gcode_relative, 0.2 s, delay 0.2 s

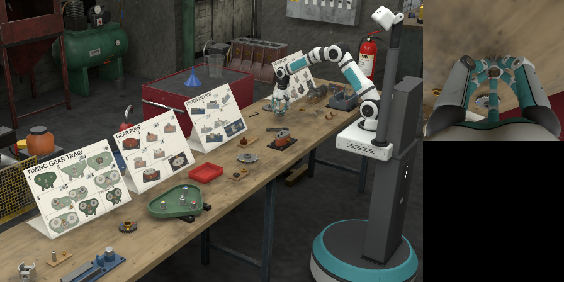R 673 -86 69, 4 -1 -100, 100 -6 4, 28, tips 0 -22 147, 23 -7 147, 13 19 146, -12 17 145, -19 -6 146. Base. Camera -832 2641 1247, 55 -73 -41, -80 -60 0

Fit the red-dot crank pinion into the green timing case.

G91 G1 X-13.6 Y-6.8 Z23.8 A-2.0 B-4.2 C6.1 S13.2
